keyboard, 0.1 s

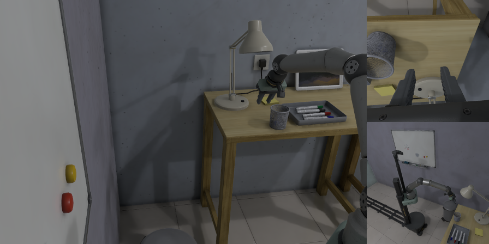R 355 645 1413, -14 89 44, -97 -3 -24, 36. Base. Camera 824, 0 47 88, 100 -1 0

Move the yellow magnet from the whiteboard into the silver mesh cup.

> a18 r5 s16 q2 j1
